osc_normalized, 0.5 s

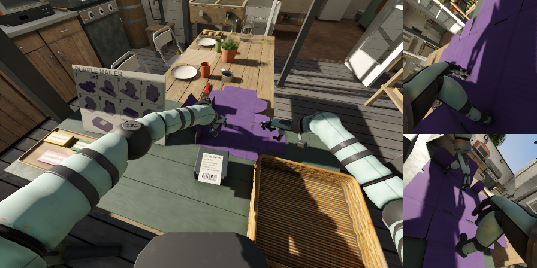R 546 -292 63, 12 18 -98, 70 68 21, 28, tips 13 11 90, 13 67 91, 5 37 63. L 619 -78 12, 11 7 -99, -64 77 -2, 81, tips 13 10 102, 18 -89 104, 4 -90 105. Base. Head 0 45. Camera 127 -1 579, 63 0 -78, 0 -100 0

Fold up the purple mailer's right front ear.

[-0.376, 0.106, -0.249, -0.009, 0.058, 0.007, 0.30, 0.000, 0.000, 0.000, 0.000, 0.000, 0.000, 0.000, 0.000, 0.000, -0.002, 0.001, 0.001, 0.000, 0.000, 0.000, -0.79, 0.000, 0.000, 0.000, 0.000, 0.000, 0.000, 0.000, 0.000, 0.000, 0.000, 0.000, 0.000, 0.000, 0.000]
